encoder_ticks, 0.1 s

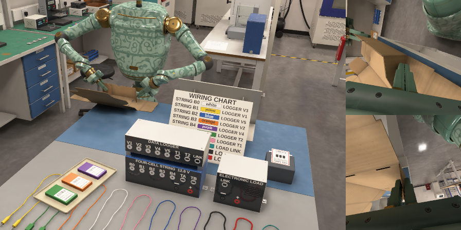R joints 51 57 -82 116 102 -41 -41, 344 -104 41, 0 75 -66, -100 0 0, 8. L joints 38 54 -62 113 106 -59 55, 358 121 42, -5 -71 -70, -6 70 -71, 0. Torso joints 350. Base. Camera 2103 803 893, -86 -23 -46, -28 96 5
2629,2702,1112,3370,3213,1586,1579,8,2482,2667,1345,3333,3252,1371,2676,0,350,0,0,2048

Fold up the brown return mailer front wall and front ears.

2629,2701,1113,3367,3228,1581,1566,5,2504,2602,1328,3296,3212,1365,2715,5,350,0,0,2048
